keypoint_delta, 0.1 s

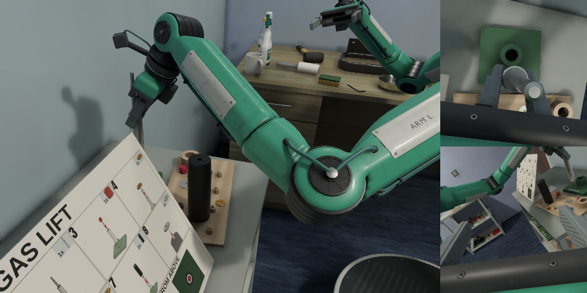R 340 201 1096, -48 7 -87, -82 31 48, 110. L -167 338 690, -47 88 10, 22 0 97, 27. Camera 549, 2 50 86, 100 -4 0

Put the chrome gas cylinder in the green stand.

R500500500501500500500500500 L495500501497499490501499510
